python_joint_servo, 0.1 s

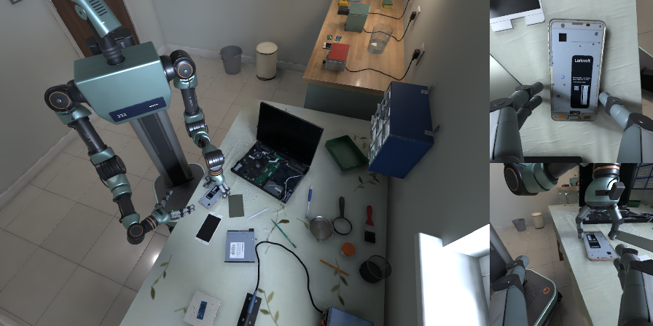R joints 27 -6 51 63 -110 -21, 437 13 812, -46 85 -27, 87 48 3, 126, tips 0 -75 146, 12 74 147, -12 74 147. L joints 3 -5 107 1 -108 28, 434 194 769, 3 -10 -99, -89 -46 2, 86, tips 0 51 145, 12 -50 147, -12 -53 147. Torso joints 692. Camera 1062 112 1804, -56 21 -80, 42 91 -5
right.servo_j([0.473, -0.098, 0.889, 1.102, -1.920, -0.362])
right.gripper.move(0.126)
right.move_thumb(0.000, -0.075, 0.146)
right.move_index(0.012, 0.074, 0.147)
right.move_middle(-0.012, 0.074, 0.147)
left.servo_j([0.054, -0.079, 1.863, 0.022, -1.881, 0.492])
left.gripper.move(0.086)
left.move_thumb(0.000, 0.051, 0.145)
left.move_index(0.012, -0.050, 0.147)
left.move_middle(-0.012, -0.053, 0.147)
torso.move(0.692)

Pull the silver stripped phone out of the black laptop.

right.servo_j([0.474, -0.098, 0.888, 1.102, -1.919, -0.362])
left.servo_j([0.057, -0.073, 1.857, 0.033, -1.884, 0.496])
left.gripper.move(0.087)
left.move_index(0.012, -0.050, 0.146)
left.move_middle(-0.012, -0.056, 0.147)
